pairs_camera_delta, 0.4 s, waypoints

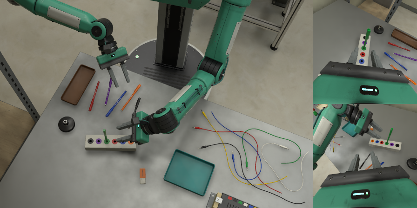R -130 -84 1411, 34 90 28, -90 39 -18, 36. L -137 113 1414, -82 26 51, -2 -90 44, 40. Camera 2266, 4 -43 -90

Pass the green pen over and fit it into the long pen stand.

R: position x=+0 y=+0 z=+0 | L: position x=+37 y=-11 z=-23 rotation rx=+0.2 ry=+0.1 rz=+0.2
